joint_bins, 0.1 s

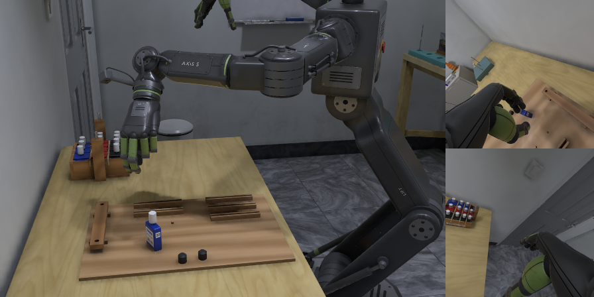R joints 116 10 -80 100 -99 100 -92, 424 52 386, 0 0 -100, 100 0 0, 96, tips 15 -12 123, 21 106 124, 4 106 125, -13 107 122, -28 104 102. L joints 64 85 -64 87 52 -98 102, 372 651 173, 0 -1 -100, 22 -97 1, 24, tips 15 -27 124, 23 -66 126, 7 -66 125, -10 -41 66, -21 -39 60. Torso joints 427. Base. Camera -165 1526 611, 33 -87 -37, -93 -36 0

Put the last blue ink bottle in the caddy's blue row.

128 128 128 128 128 128 128 255 128 128 128 128 128 128 128 128 128 128 128 128 128 128 128 127 130 128 121 130 125 132 64 128 128 128 128 128 128 128 128 128 128 128 128 128 128 128 128 128 128 128
